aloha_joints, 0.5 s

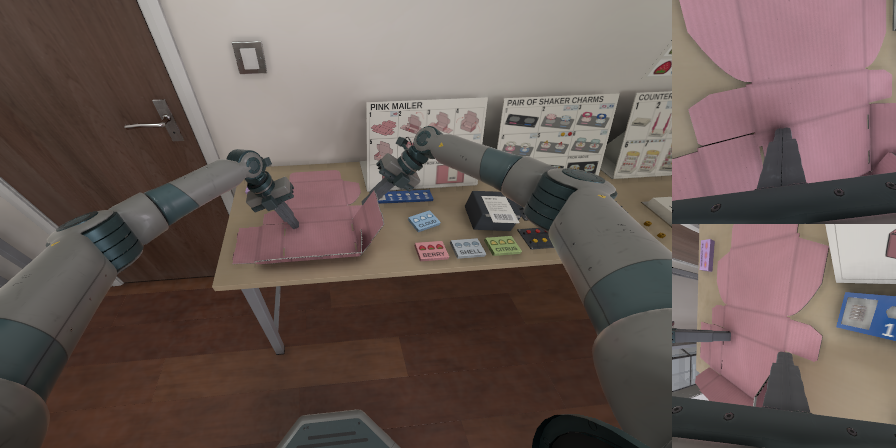R joints 72 32 -83 59 -66 66 -164, 742 -161 65, 0 60 -80, 1 -80 -60, 0. L joints 66 23 -75 67 85 -71 39, 718 74 15, 1 -38 -93, 1 -93 38, 0. Torso joints 735. Base. Head -5 48. Camera 129 -9 659, 67 -6 -74, -9 -100 0
[1.150, 0.395, -1.310, 1.165, 1.478, -1.236, 0.684, 0.00, 1.256, 0.557, -1.444, 1.033, -1.152, 1.152, -2.861, 0.00, 0.735, 0.000, 0.000, 0.000, -0.089, 0.839]

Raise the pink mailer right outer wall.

[1.138, 0.388, -1.315, 1.150, 1.471, -1.223, 0.677, 0.04, 1.351, 0.516, -1.564, 1.079, -1.254, 1.157, -2.707, 0.01, 0.733, 0.000, 0.000, 0.000, -0.088, 0.838]
